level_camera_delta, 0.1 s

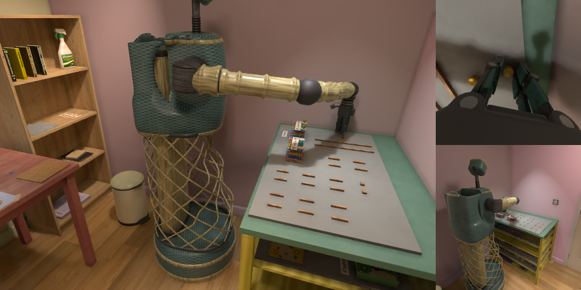R 726 589 1461, 0 100 0, 71 0 70, 29. Base. Camera 632, 0 43 90, 100 0 0

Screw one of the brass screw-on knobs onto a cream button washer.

R500502500 B500500500
